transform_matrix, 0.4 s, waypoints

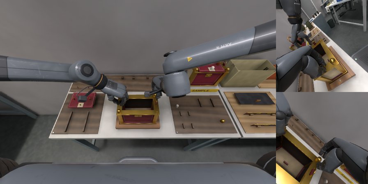R 439 -91 941, 0 -1 -100, 99 11 0, 24, tips 17 26 123, 25 67 124, 6 67 125, -13 40 66. L 393 87 927, 1 0 -100, 0 100 0, 0, tips 17 -37 123, 24 -53 124, 6 -53 124, -14 -43 56. Base. Head 0 55. Camera 121 0 1404, 57 0 -82, 0 -100 0
right matrix: -0.114 0.993 0.004 0.439 0.993 0.114 -0.010 -0.091 -0.011 0.003 -1.000 0.941; gripper: 0.024; thumb: 0.017 0.026 0.123; index: 0.025 0.067 0.124; middle: 0.006 0.067 0.125; ring: -0.013 0.040 0.066
left matrix: -1.000 -0.002 0.005 0.393 -0.002 1.000 -0.005 0.087 -0.005 -0.005 -1.000 0.927; gripper: 0.000; thumb: 0.017 -0.037 0.123; index: 0.024 -0.053 0.124; middle: 0.006 -0.053 0.124; ring: -0.014 -0.043 0.056
base: 0.000 0.000 0.000
head: -0.001 0.960

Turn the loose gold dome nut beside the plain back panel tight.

right matrix: -0.664 0.748 -0.001 0.440 0.748 0.664 -0.005 -0.094 -0.003 -0.004 -1.000 0.935; middle: 0.006 0.066 0.124; ring: -0.013 0.040 0.067
left matrix: -1.000 -0.006 0.002 0.394 -0.006 1.000 -0.002 0.088 -0.002 -0.002 -1.000 0.922; thumb: 0.025 -0.076 0.101; index: 0.022 -0.031 0.112; middle: 0.006 -0.035 0.114; ring: -0.013 -0.043 0.056
head: 0.001 0.960
